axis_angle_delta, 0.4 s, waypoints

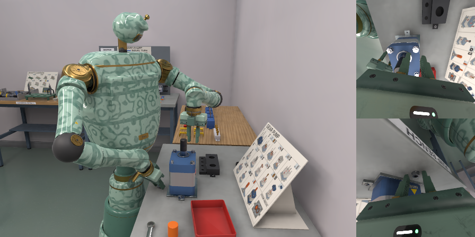R 259 -23 17, 0 57 -82, -100 -1 0, 33. L 340 118 213, 0 0 -100, 94 34 0, 26. Base. Camera 960 -741 621, -61 74 -28, 77 64 0

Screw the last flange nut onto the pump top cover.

right position: 0.0 0.0 -0.1; gripper: 0.0
left position: 0.0 0.0 0.0
base: 0.0 0.0 0.0
